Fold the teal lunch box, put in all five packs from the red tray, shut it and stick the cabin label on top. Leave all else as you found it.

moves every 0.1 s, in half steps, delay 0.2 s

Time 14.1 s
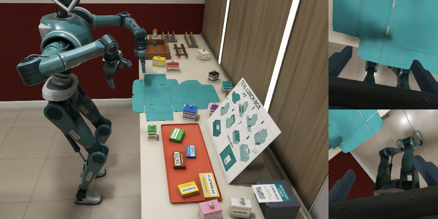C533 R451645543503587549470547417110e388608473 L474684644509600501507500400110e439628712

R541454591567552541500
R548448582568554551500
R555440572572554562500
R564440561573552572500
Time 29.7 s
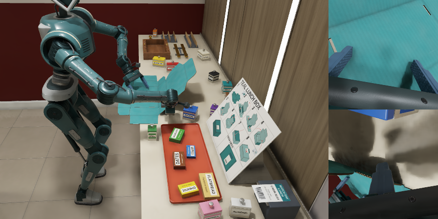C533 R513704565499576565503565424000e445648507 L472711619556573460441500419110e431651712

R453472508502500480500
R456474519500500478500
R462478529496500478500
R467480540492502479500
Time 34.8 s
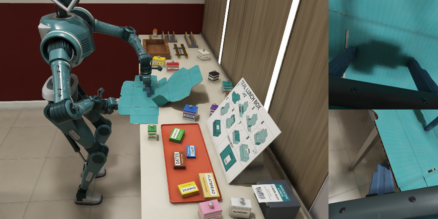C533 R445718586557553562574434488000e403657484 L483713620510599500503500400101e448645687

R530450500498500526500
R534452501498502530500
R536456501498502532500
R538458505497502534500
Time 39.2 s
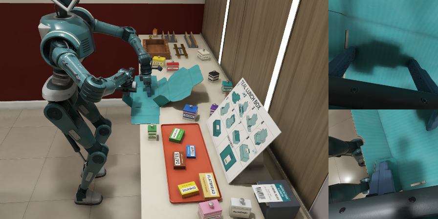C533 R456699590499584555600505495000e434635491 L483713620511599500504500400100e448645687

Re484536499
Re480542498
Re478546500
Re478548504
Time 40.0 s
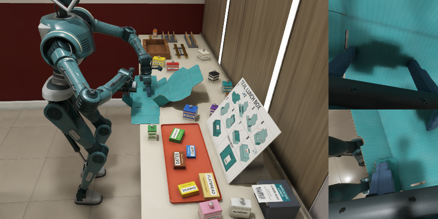C533 R456699590499584555600505495000e428649491 L483713620511599500504500400100e448645687

Re475548516
Re472550520
R502502502e472554524
Re472554528
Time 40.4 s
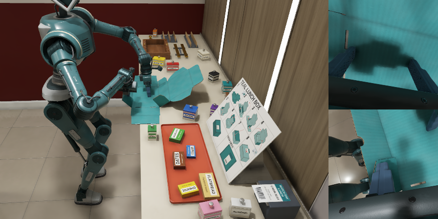C533 R456699590499584555600505495000e423659494 L483713620511599500504500400100e448645687

Re471554532
R500494496e470546530
R503462466500506502500e476506494
R503432432502514506500e479464454
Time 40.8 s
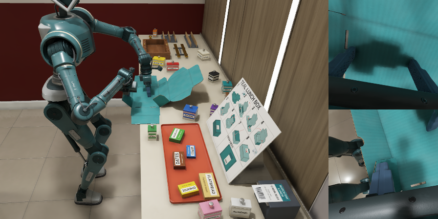C533 R456699590499584555600505495000e416671500 L483713620511599500504500400100e448645687

R499446414503532516500e459448433
R495478411504550524500
R494502417504558528500
R494512421504558526500
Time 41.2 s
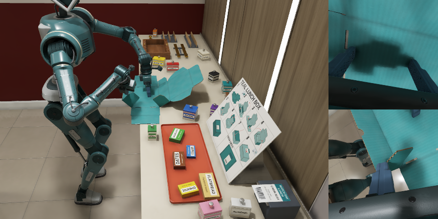C533 R455688575502583556597513478000e409667493 L483713620511599500504500400100e448645687

R495516427506558525500e423440458
R497520432506558523500e422454472
R501524438506558521500e423480488
R503528438507562519500e417506506
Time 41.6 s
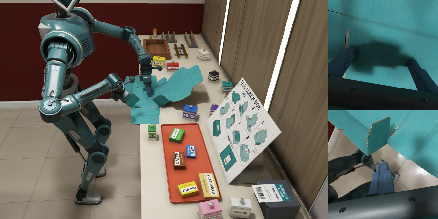C533 R454691558511581557574532440000e392653480 L483713620511599500504500400100e448645687

R503532440509562517500
R502538442509562515500
R508550448511562509500
R513564459514560501500
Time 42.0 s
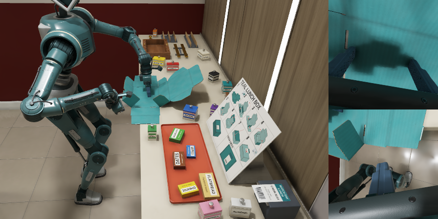C533 R454697545526580554535545418000e375653481 L483713620511599500504500400100e448645687

R519586483519550485500
R525602510522538472500
R533580535514522477500
R540538549
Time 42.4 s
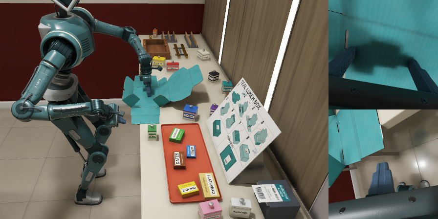C533 R457712538551571550503556417000e358663492 L483713620511599500504500400100e448645687

R539502541
R528480526
R515456513500500500500
R508438505
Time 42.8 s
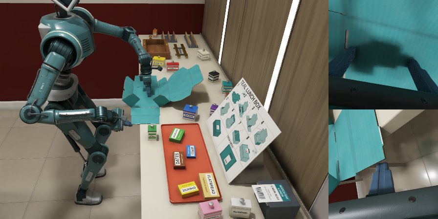C533 R465719546559565549502559419000e359675503 L483713620511599500504500400100e448644687

R506430504500496504500
R507430513499492510500
R508432523499488514500
R506436531501486518500
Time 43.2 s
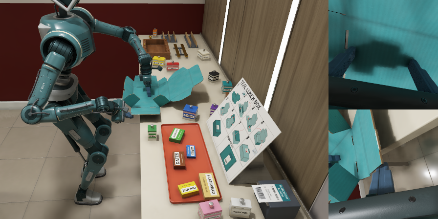C533 R465706548556566550502559419000e361674500 L484713620511599500505500400099e448645687

R503440540500486520500
R502444548498486520500
R502452554499486518500
R501458560501486518500e592506505
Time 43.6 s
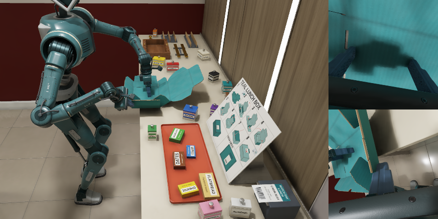C533 R466692556542573554502559419000e376672493 L484713620511599500505500400099e448645687

R501466566501486518500
R503472572503486518500
R500482574503488516500
R498496574501490514500
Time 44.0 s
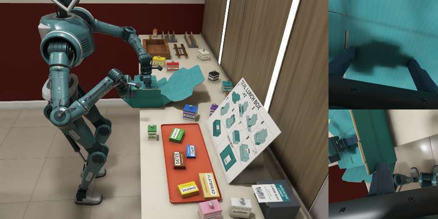C533 R466685569527578556502558418000e395672494 L484713620511599500505500400099e448644687

R501510572501494510500
R501516568502496504500
R501514544
R501506516
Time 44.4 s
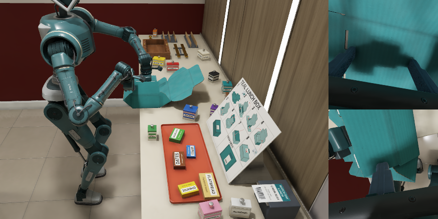C533 R465685585516580558502559419000e411677503 L484713620511599500505500400099e448645687

hold
R502500502
R502498496
R509484455500500496500
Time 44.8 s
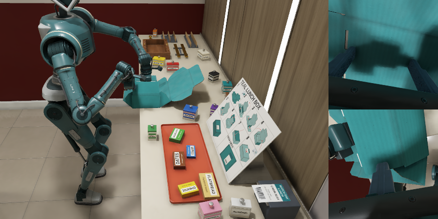C533 R465686588516580558502559419000e413679507 L484713620511599500505500400099e448645687

R521466407496498494530e478464444
R537444409482494501500e532458470
R553428434467492510540 L496524504500506502482
R552442472463494507533 L496490504
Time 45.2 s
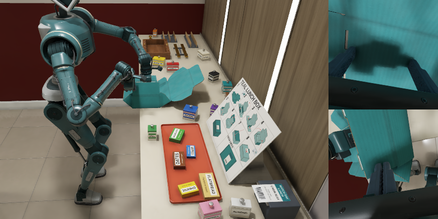C533 R467680575517581556505557418008e410675500 L484713620511599500505500400099e448645687

R542472503466498499539e587448521 L496436504500504500462e507464515
R530494522470500494500e567454517 L505394518492502499500e501446540
R528498526473502492536e559458521 L507392545482502503465
R530500530475502492500e554462528 L512426577471502506500
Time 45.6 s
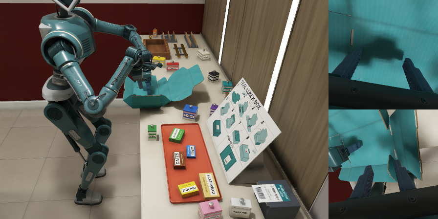C533 R477671572513593535506535406044e430664503 L483703621511599499503499400073e449642688

R530500530475502492535e552462532 L518458602463500507466
R524520548477502490500e551462538 L519478614457500507500
R520554574477500488525e552466552 L521484614455500507469
R518584580479500490500e539494563 L545500600460500501500
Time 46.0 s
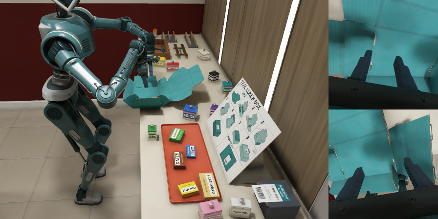C533 R483671578519597516506515401080e442655509 L486689639506597477504476403037e440635708

R513604571485500493500e519524566 L576524578467502489476
R506612551492500495500e498542546 L599546548475502482500
R500610528e484544523 L608556524484502477500
R497592514 L586560501492502479500
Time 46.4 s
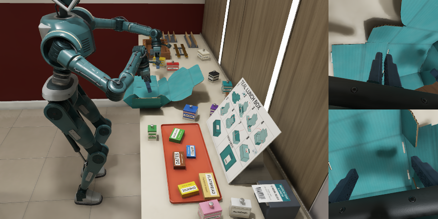C533 R487690594525597502506500400100e451653522 L499691659509586450502450413001e428639721

R498568506 L544558477497500490500
R498550502 L515556463
R500544502 L507552462
R500534500 L490532471
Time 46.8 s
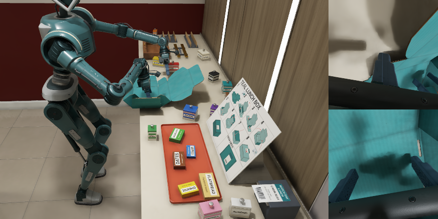C533 R487707597526597502506500400100e448661526 L513704658518581444496444417000e433647712

L467498487500500498500
R498520498 L454476499496500500500
L446472498496502502500
L449470488494502500500
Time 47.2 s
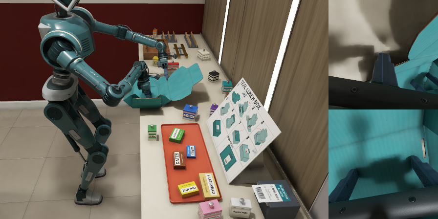C533 R487710597526596503507501400100e446662526 L510706654519581444495444417000e433649711

L456466479494502498500
L464466469497502492500
L473470460503500486500e487484519
L482478452505500486500e502484506
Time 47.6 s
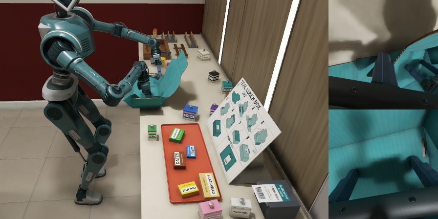C533 R487710597526596503507501400100e446662526 L499699650520579441493441419000e425648719

L490484447507500488500
L502494442507498488500
L513504441507498488500
L520516447505500490500
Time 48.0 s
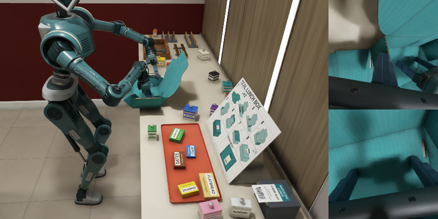C533 R487710597526596503507501400100e446662526 L495695640529579445488446417000e425645721

L528526452501500490500
L531536462501500492500
L534544471500500494500
L527534482500500496500
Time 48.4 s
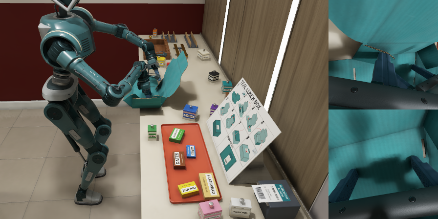C533 R487710597526596503507501400100e446662526 L500698629535577447484449415000e431648714

L513516493500500498500
hold
L502502500
hold
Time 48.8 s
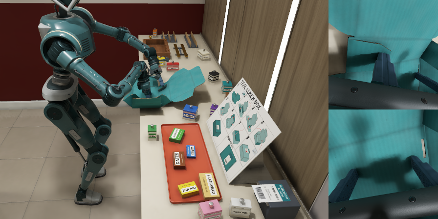C533 R487710597526596503507501400100e446662526 L504704625538576448483450415000e434652708

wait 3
L504504500
hold
hold
L500496506
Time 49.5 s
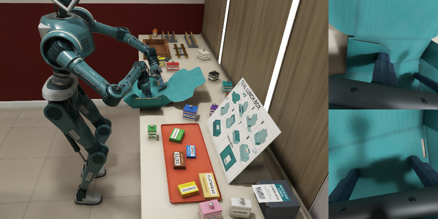C533 R487710597526596503507501400100e446662526 L504704625538576448483450415000e434652708

L482460531
L458426557500500502500
L429432567501500508500e450452576
L405456567503498518500e440452574
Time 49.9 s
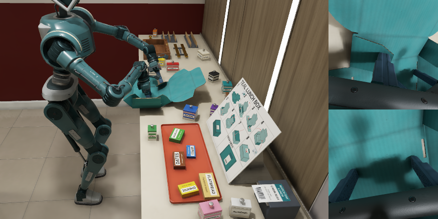C533 R487710597526596503507501400100e447662526 L501698630538576448483450415000e432650711

L389476564502498524500
L381486563502500526500
L377492561502500528500
L379498557500500528500
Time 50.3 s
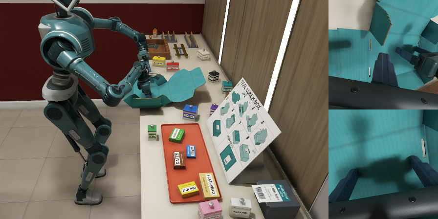C533 R487710597526596503507501400100e447663526 L480688644528581449490450414000e419641727

L381522541490502525500
L384548523478502522500
L397562508474502520500
L420564496477502516500
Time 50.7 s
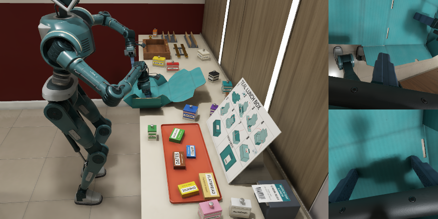C533 R487710598526596503507501400100e447663526 L453690654513583445499445416000e400634737

R498520498498500502500 L462566475485502511500
L499560462
L530522474
L546482496e531504492
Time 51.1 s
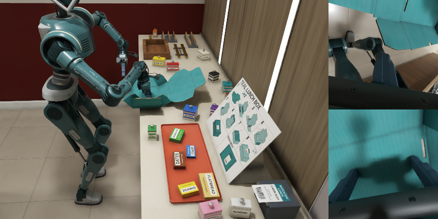C533 R487710598526596503507501400100e447663526 L440704651504575434504434425000e390635740

L558464502e531496494
L561468495e539502489
L560474480504500500500e547510484
L553478468508500501500
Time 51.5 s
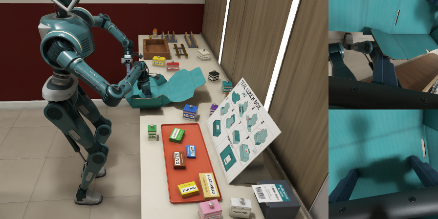C533 R487710598526596503507501400100e447663526 L450701649504575434505434425000e397638737

L542482455512500501500
L530486446514500501500
L515492441514500501500
L501500438512500501500
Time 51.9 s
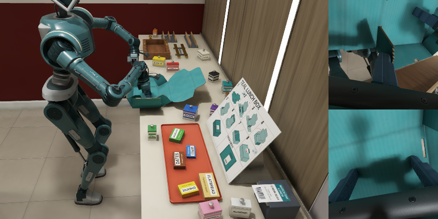C533 R487710598526596503507501400100e447663526 L460697641504580440505440420000e409641732

L485508439
L472518444
L461528455500500500500
L461532465
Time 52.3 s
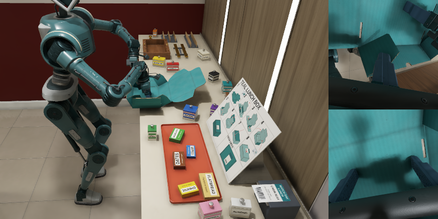C533 R487710598526596503507501400100e447663526 L459697628503584445505445416000e421644724

L473522480
L492502499500500500525
L500456530
L504418556502506498540
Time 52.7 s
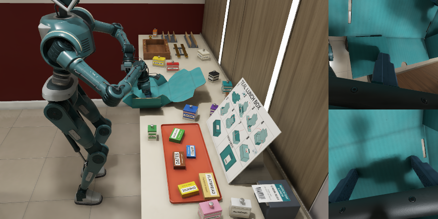C533 R487710598526596503507501400100e447663526 L452702622504584446505445416000e423649721

L518426556509528493534
L535458539517550487537e526460496
L546480526519560483500e544470477
L547490520521562484531
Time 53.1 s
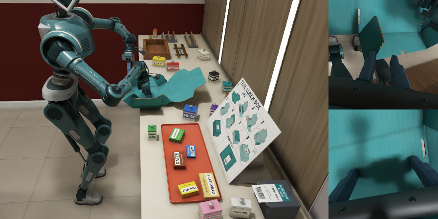C533 R487710598527596503507501400100e446663526 L454688632500586449491449414031e420641726

L545494517521560484500
L547496518521560484526
L549496518519560483500
L549494518519560481520
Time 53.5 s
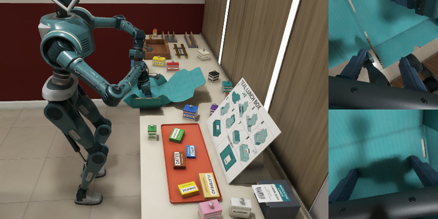C533 R487710598526596503507501400100e446662526 L464686636492593465447466422067e429636720

L551494518521560482500
L551496518521560482515
L553496516519560481500e528472470
L557498514519560483510e526474470
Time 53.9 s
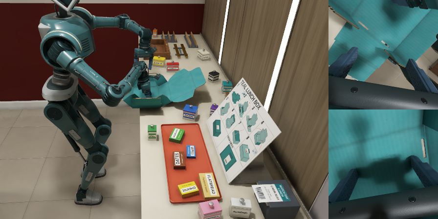C533 R487710598526596503507501400100e446662526 L474684640492598483414485451096e438632713

L574514502517550485500
L585528488513536489500
L557522488506520494500
L520510496
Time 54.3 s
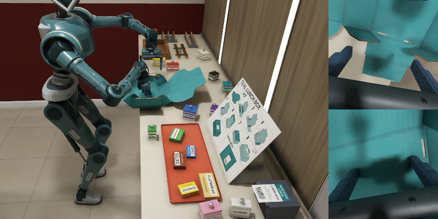C533 R487710598526596503507501400100e447663526 L488686642500600498401500488110e444628705

L504504500500500498500
hold
L502504500500498502500
L504510502499498518500
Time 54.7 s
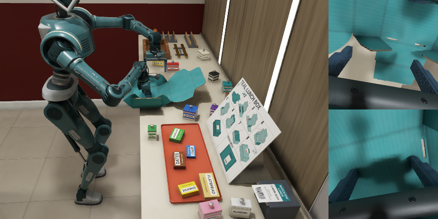C533 R487710598526596503507501400100e447663526 L493688641502600500400502494110e447629700

L506518502498498532500
L506520502497498536500
L500516502498500530500
L480506500499500512500
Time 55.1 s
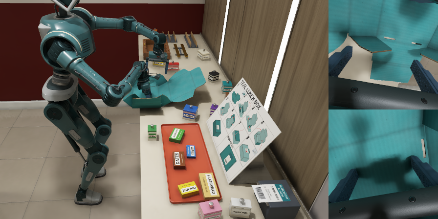C533 R487710598526596503507501400100e447663526 L493690641487599499401487493110e448630696

L462498499501500492500
L452494498501500486500
L448498496e483494537
L446504496500500502500
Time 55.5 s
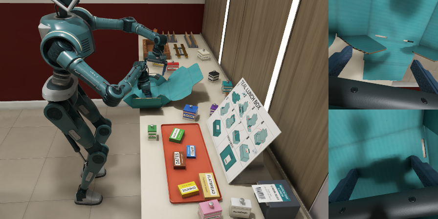C533 R487710598526596503507501400100e447663526 L488691641482598499402482493110e448632695

L446508496499500512500
L446514496498500522500
L452518496498500524500
L468524498500500504500
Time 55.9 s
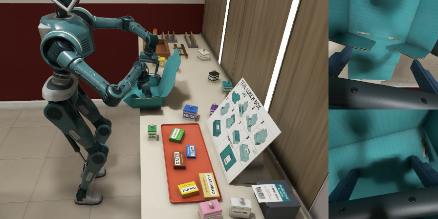C533 R487710598526596503507501400100e447663526 L476691640479598498402479493110e445632702

L490526499502500480476
L510520501
L520514504500500498461
L526518504502500498500
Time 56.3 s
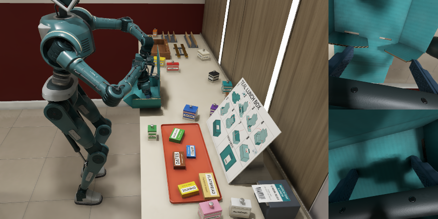C533 R487710598527596503507501400100e447663526 L470693640483599498402483493101e443634704

L524520504503500492472
L518518501501500486500
L514516501501500484487
L510516501501500486500
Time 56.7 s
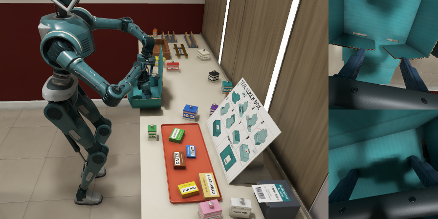C533 R487710598527596503507501400100e447663526 L475695640487599499401487493062e444634704

L508514501501500486497e498498504
L506516502503500486500e498494506
L506516502503500486493e495500508
L504520502502500494500
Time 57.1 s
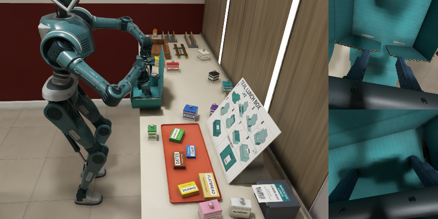C533 R487710598527596503507501400100e447663526 L477695640499600499400499492049e443634705

L502520500500502502500
L502522498500502506500
L504526498502500506500
L504526500502500506500
